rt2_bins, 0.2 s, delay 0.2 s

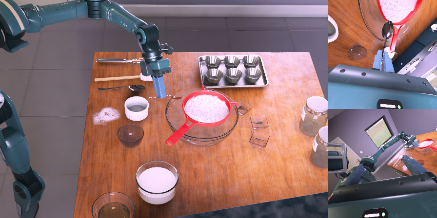R 382 -78 491, -26 96 -7, 91 22 -35, 110. L 538 457 196, 49 -19 -85, 86 -6 51, 6. Camera 1490 -530 1442, -50 52 -69, 72 70 1

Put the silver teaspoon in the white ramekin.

0 128 128 128 128 128 128 0 105 124 125 115 164 139 255
